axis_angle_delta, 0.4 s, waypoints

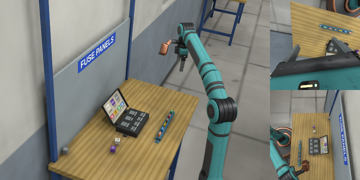R 197 -592 1186, 0 0 -100, 0 100 0, 110. Camera 617 1121 2108, -8 -83 -55, -100 4 9

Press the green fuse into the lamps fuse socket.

position: 0.1 1.1 -1.9; rotation: 0.07 -0.71 -0.70 1.5; gripper: 9.9
